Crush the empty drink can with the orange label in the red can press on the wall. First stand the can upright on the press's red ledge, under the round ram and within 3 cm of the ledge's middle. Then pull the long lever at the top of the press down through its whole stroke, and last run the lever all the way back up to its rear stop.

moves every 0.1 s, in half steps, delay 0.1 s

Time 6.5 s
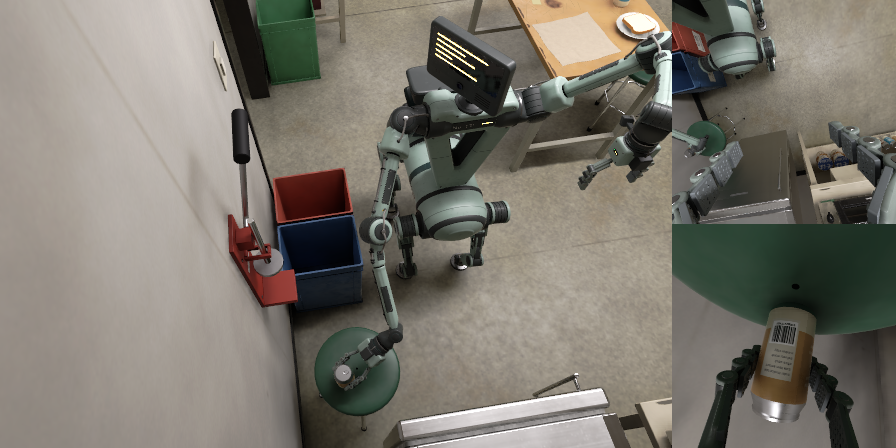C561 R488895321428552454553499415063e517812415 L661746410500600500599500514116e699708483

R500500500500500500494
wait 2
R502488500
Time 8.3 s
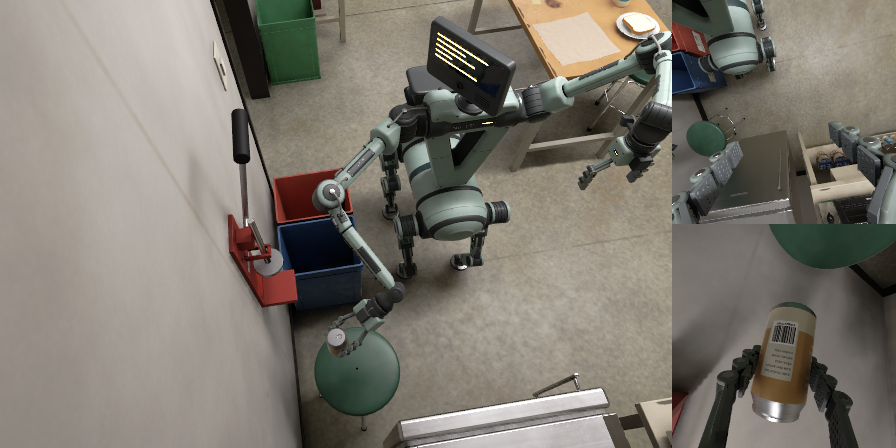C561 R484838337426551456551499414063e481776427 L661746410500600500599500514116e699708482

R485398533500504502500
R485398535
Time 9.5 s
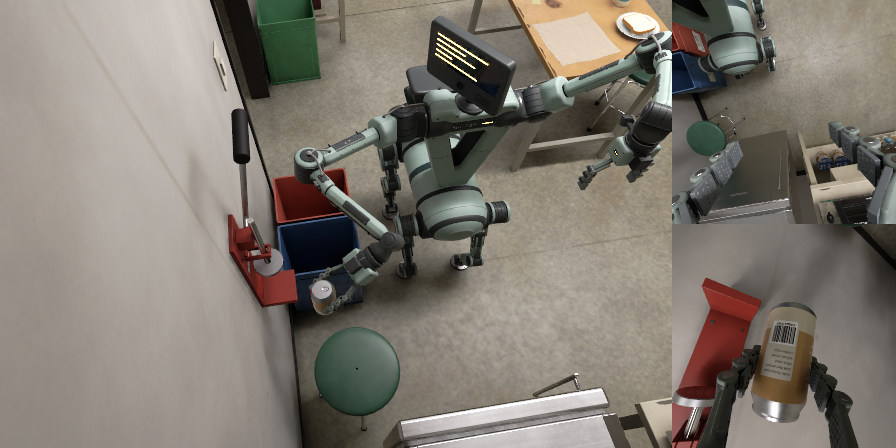C561 R478788353423549459547500412063e469762443 L661746410500600500599500514116e699708482

hold
R491500505
R483502514
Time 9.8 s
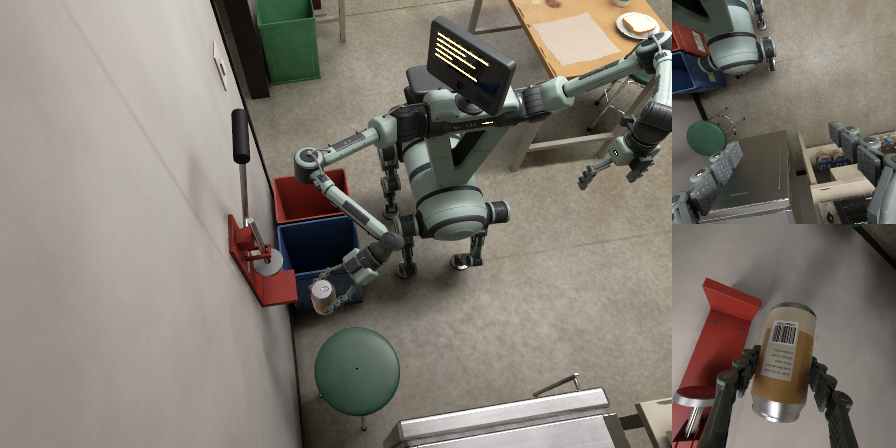C561 R478789353423549459547500412063e469762443 L661746410500600500599500514116e699708483

R467504529
R454504540
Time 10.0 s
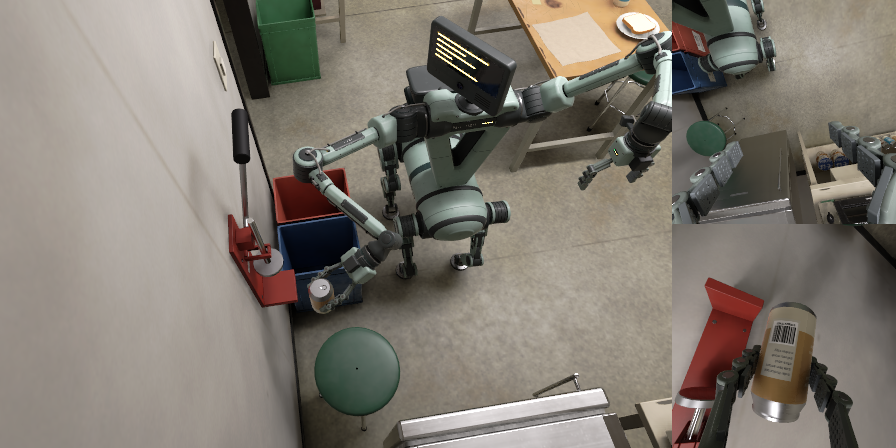C561 R476789355423549459547500412063e468763445 L662746410500600500599500514116e699708483

R445506549
R441506551
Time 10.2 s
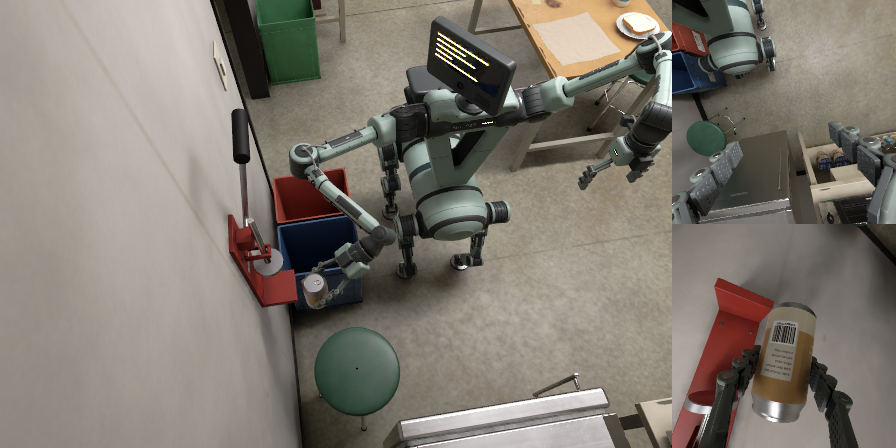C561 R471789359423549459547500412063e465765450 L662746410500600500599500514116e699708482

R437506546
R436506538
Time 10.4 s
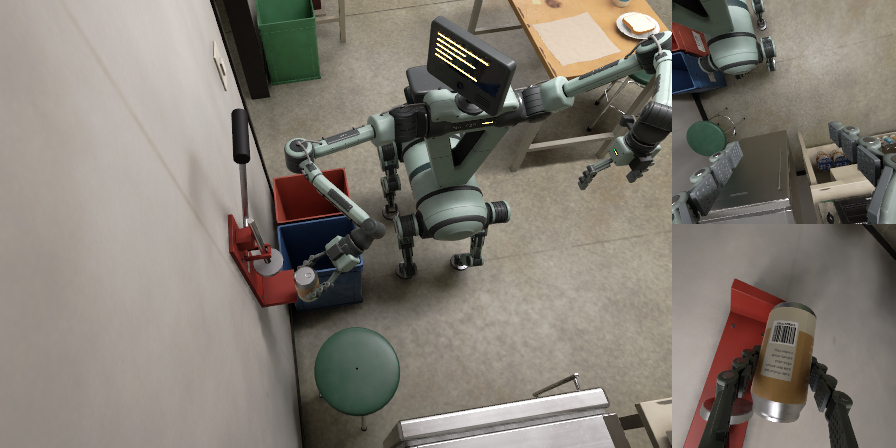C561 R466790363423549459547500412063e461768458 L662746410500600500599500514116e699708483

R439504527
R444504515
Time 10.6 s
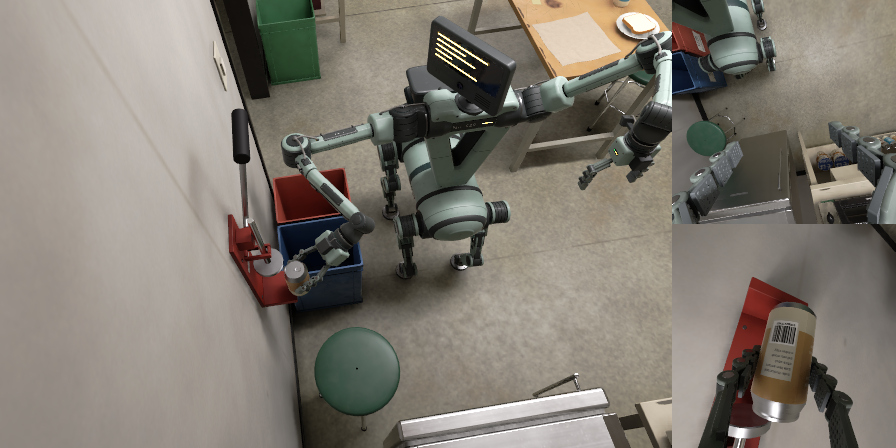C561 R457791369423549459547500412063e458771465 L662746410500600500599500514116e699708483

R449506503500502502500
R454508498
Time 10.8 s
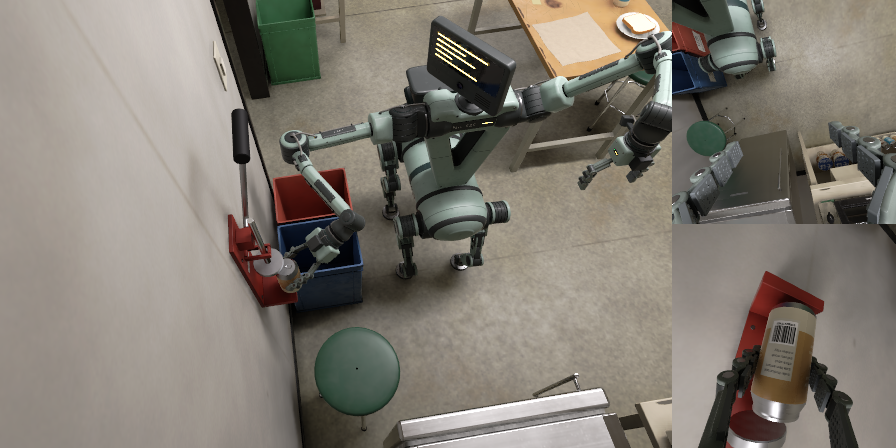C561 R451791371423549459547500412063e457773470 L661746410500600500599500514116e699708483

R466512497
R482514496
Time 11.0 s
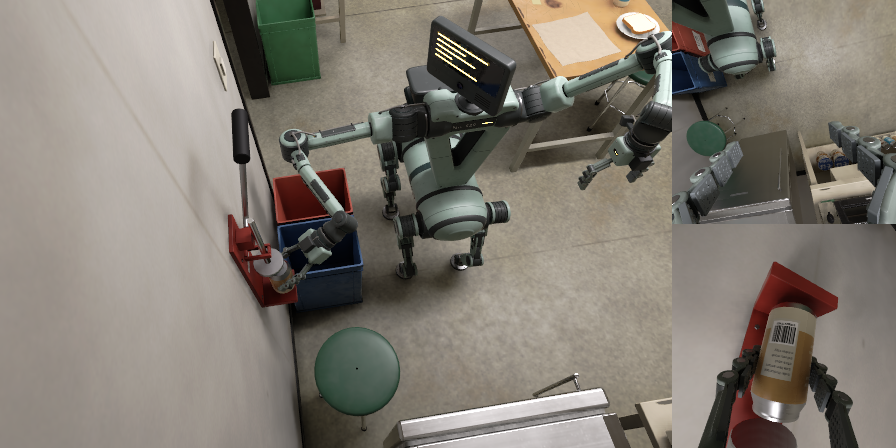C561 R446792371422548460546500411063e456774471 L661746410500600500599500514116e699708482

R492514499
R496514500
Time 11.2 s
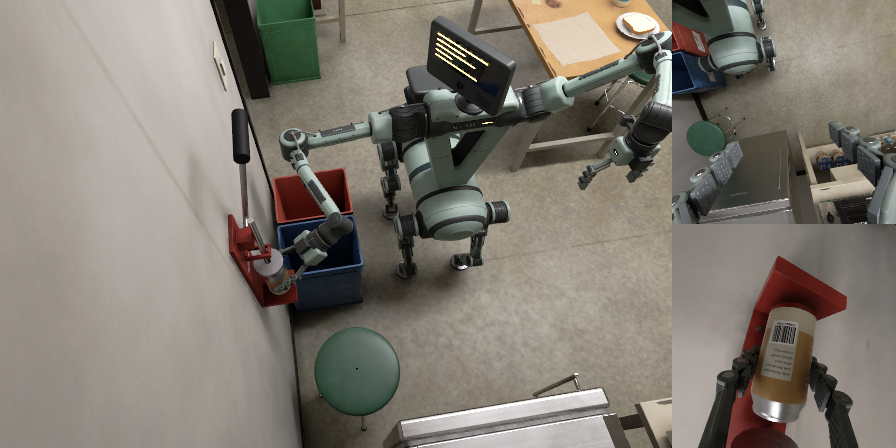C561 R444793370422548459546500411063e456774472 L661746410500600500599500514116e699708483

hold
R500504500
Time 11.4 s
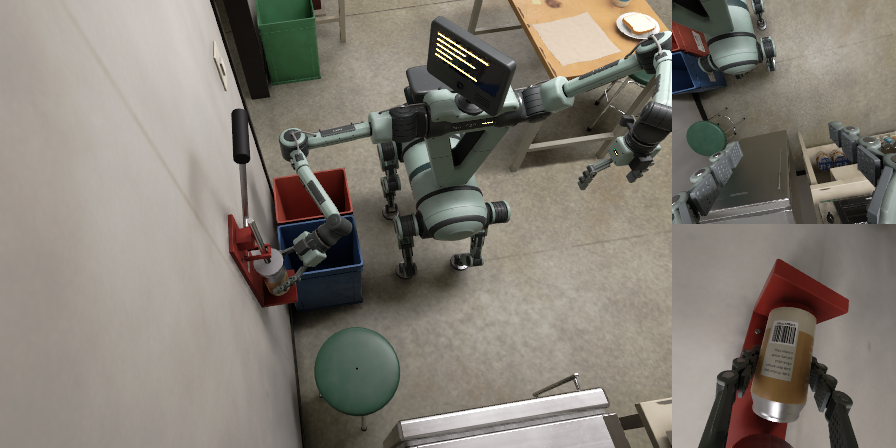C561 R443795370422548459546500411063e456774472 L661746410500600500599500514116e699708483

hold
hold
R500500500
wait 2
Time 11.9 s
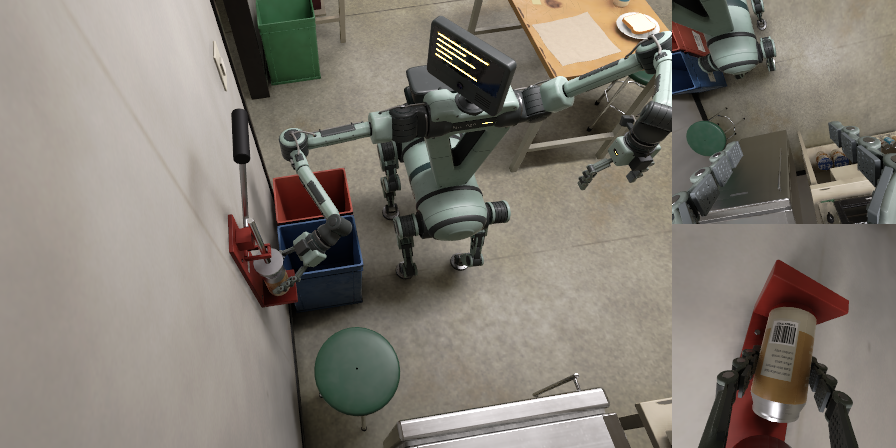C561 R443795370422548459546500411063e456774472 L662746410500600500599500514116e699708483

hold
R500500500500500500532
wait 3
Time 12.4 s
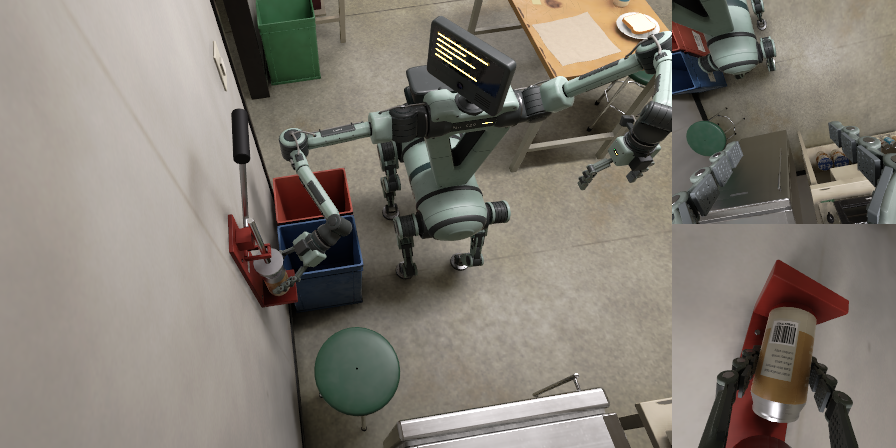C561 R443795370422548459546500411063e456774472 L661746410500600500599500514116e699708483

hold
hold
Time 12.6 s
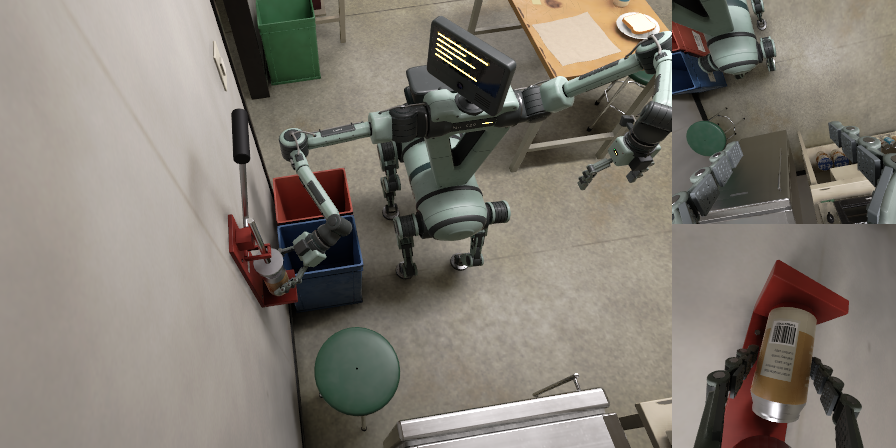C561 R443795370422548459546500411081e456774472 L661746410500600500599500514116e699708482

hold
hold
